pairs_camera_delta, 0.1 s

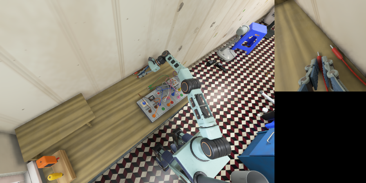R 30 -149 1134, -75 50 43, -31 -85 43, 11. Base. Camera 952, 4 -47 -88

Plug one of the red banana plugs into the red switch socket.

position x=+3 y=-1 z=-7 rotation rx=+0.5 ry=-0.4 rz=-0.9 grip=-11 | base forward=+0 left=+0 turn_left=+0.0
